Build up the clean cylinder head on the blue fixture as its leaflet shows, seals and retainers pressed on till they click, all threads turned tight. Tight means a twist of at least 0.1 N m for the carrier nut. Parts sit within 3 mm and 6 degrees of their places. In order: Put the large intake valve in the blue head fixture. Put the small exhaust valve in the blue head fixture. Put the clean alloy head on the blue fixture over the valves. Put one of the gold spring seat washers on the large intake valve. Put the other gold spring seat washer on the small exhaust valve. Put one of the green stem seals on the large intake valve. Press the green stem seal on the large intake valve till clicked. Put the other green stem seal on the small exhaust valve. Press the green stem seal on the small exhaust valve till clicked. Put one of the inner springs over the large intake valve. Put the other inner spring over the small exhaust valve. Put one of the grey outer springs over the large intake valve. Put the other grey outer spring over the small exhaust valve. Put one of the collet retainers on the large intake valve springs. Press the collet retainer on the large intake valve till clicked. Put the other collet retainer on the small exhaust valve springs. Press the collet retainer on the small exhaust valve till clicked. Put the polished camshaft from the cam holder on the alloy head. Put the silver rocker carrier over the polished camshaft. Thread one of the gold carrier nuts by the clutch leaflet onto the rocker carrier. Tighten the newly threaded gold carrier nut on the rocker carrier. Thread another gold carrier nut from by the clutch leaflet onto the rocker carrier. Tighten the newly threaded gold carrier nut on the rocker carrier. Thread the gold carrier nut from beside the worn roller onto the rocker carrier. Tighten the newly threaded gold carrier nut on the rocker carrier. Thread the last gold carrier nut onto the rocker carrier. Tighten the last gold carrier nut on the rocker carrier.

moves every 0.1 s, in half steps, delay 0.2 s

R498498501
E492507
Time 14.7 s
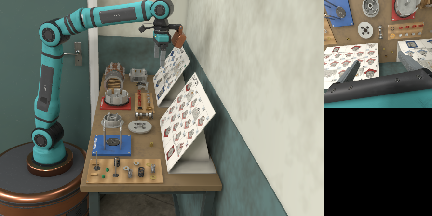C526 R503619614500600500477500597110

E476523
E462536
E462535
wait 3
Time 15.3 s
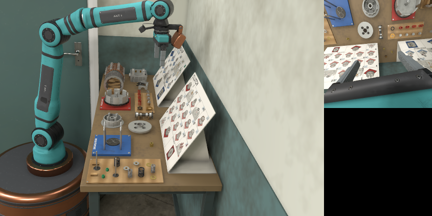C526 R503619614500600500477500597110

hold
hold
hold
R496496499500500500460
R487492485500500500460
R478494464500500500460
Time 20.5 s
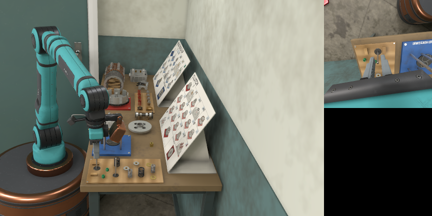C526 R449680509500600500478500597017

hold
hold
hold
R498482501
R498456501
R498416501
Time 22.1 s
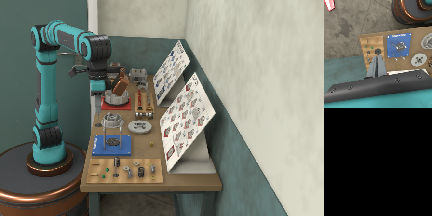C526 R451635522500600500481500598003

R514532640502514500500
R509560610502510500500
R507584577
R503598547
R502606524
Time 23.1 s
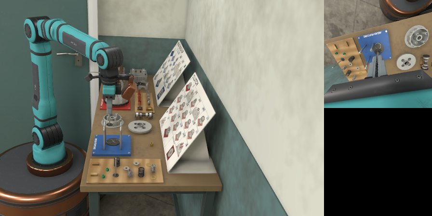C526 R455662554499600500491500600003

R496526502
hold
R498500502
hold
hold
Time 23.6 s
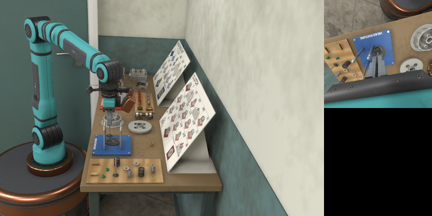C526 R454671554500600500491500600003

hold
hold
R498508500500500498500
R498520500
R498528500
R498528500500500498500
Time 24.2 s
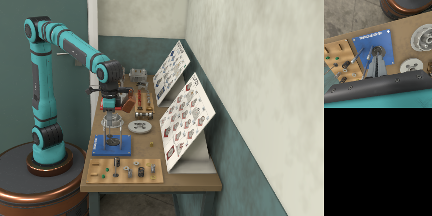C526 R455673554500600500491500600003

R498524502
R498518502
hold
hold
hold
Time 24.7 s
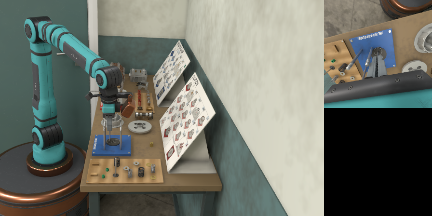C526 R455678554501600500491500600003

hold
R498498502500500500515
hold
hold
hold
R496482500
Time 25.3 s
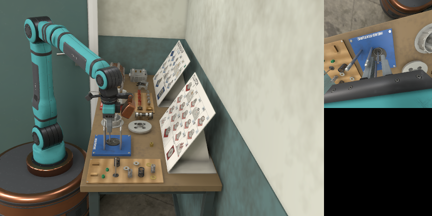C526 R455678554501600500491500600018

R496456500
R496416500
R498380498
R502360480
R510358451500502500500
R520386413
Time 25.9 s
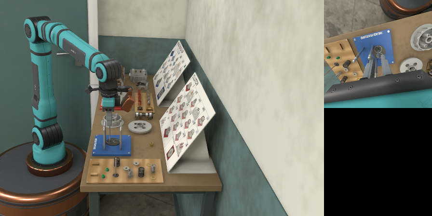C526 R454665554501600500491500600018

R529424378
R533460354500504502500
R535482342
R537498340
R537510342498504500500
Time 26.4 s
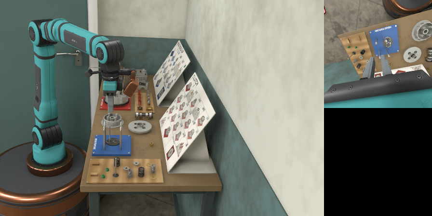C526 R460646533501600500492500600018

R534530358
R526554381
R517578417
R509594450
R503594474
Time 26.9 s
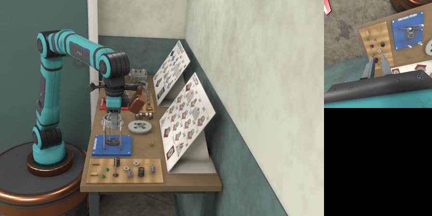C526 R467652504500600500495500600018

R501578490
R498552496
R498528500500500500500
hold
hold
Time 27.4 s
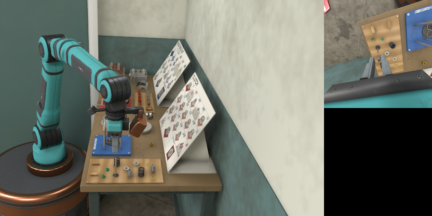C526 R468668499500600500495500600018

hold
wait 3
R498514502
R500532502
R500546502
R500550500
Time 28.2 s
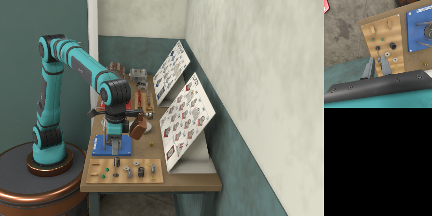C526 R468670499500600500495500600018

R498544500
R498536502
R498520502
hold
R498500502
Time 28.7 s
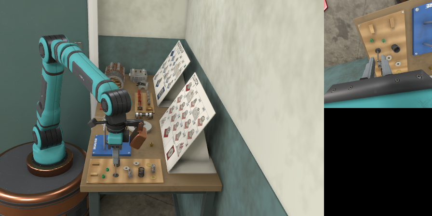C526 R468680499500600500495500600018

hold
hold
hold
R498496500500502500481
hold
hold
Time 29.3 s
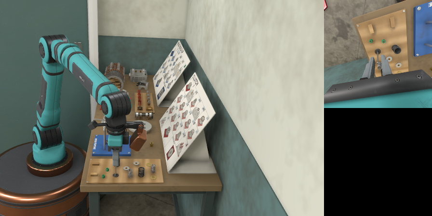C526 R468680499500600500495500600006

hold
R498492502
R498466502
R498432502
R498386502
R498354502
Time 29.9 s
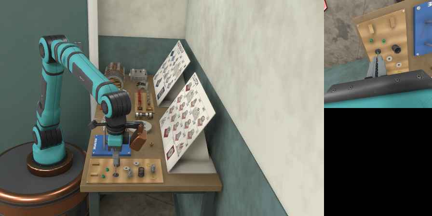C526 R468678499500600500495500600003

R498332506
R495328516
R492344548500498500500
R488368588
R484408629500496500500
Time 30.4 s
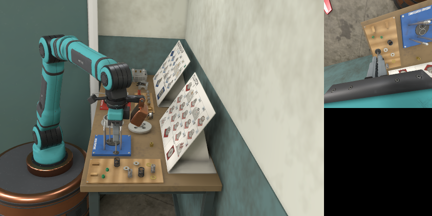C526 R468649500500600500495500600003

R480446657
R478476669500496500500
R477494671
R479514665502496500500
R479534653
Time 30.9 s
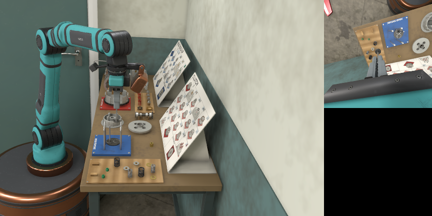C526 R465634527500600499493501600003

R485562619
R487584585
R492604547
R496614524
R497616510
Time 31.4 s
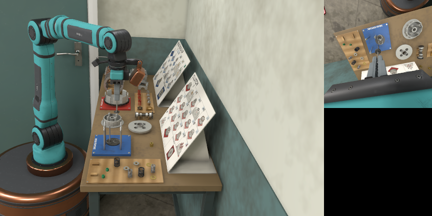C526 R462645553500600500492500600003

R498612504
R496596502
R496574502
R496542502
R498520502
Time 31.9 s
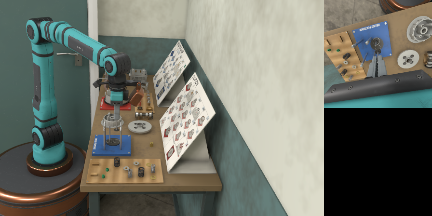C526 R462668555500600500492500600003

hold
hold
hold
hold
hold
R498512500498498500500
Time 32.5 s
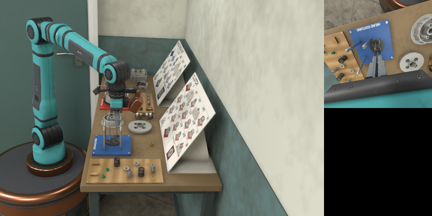C526 R462672555500600500492500600003

R500528500
R500536500
R498532500
R498518500
hold
hold
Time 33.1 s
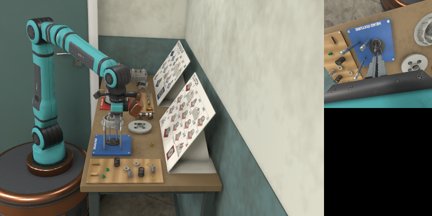C526 R462677555500600500491500600003

hold
R498498502500500500540
R498498502500500500540
R498498502500500500540
R498498502500500498540
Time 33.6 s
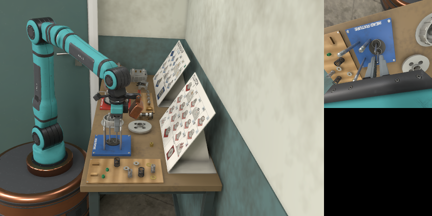C526 R462678555500600500491500600031

R498496502500500498540
R496496502500500500521
R498496502500500500500
R498498502
R498494502
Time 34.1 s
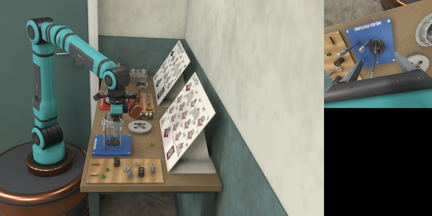C526 R462678555500600500491500600091

R498468502
R498434502
R498390504
R499362512500502500500
R500354542500508500500
R501368578500516502500
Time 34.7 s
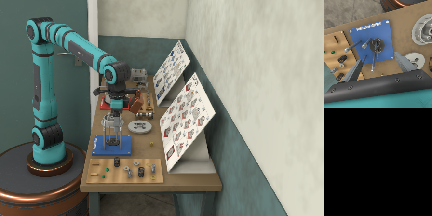C526 R462667555500600500491500600091

R502406619500528502500
R504442646500536504500
R505476664500540504500
R504490670502540504500
R504496672502540504500
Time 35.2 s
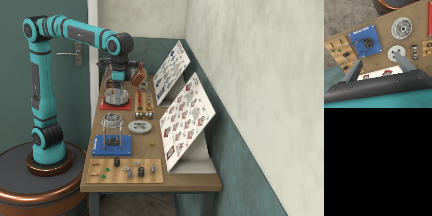C526 R463646574499600499506501600091

R504498673503540504500
R506498675503540504500
R505500675503540503500
R507498675503540503500
R506500674503540503500
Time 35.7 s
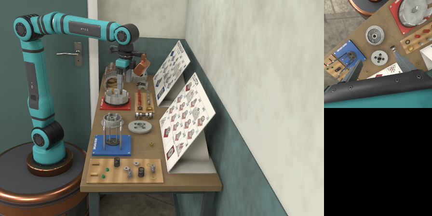C526 R465646608496600500534501594091

R508498675503540503500
R506500673504540503500
R507500674505540501500
R506500675506542501500
R506500675506542501500
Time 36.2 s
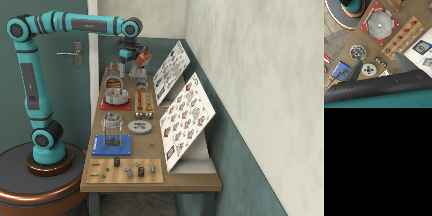C526 R466646643494600502559501581091

R507500676505540503500
R508500674506540503500
R508500675506540503500
R507498674506540502500
R507498674506540502500
